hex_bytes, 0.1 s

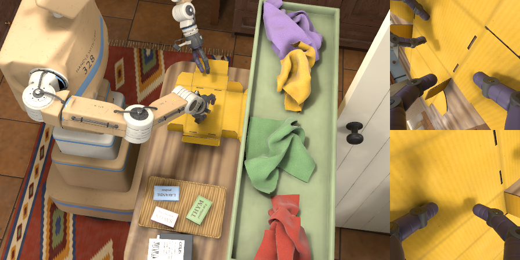R 68 1615 971, 29 87 40, 50 -50 71, 43, tips 0 -29 145, 0 30 147. L 53 1575 1130, 35 68 -65, -32 73 60, 45, tips 0 31 146, 0 -30 147. Base. Camera 1646, 1 88 48, 100 -1 0

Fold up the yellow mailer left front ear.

8008008008008008007FC8008008008008008008918BA77880D7D67EBA53800800800800800800800800800
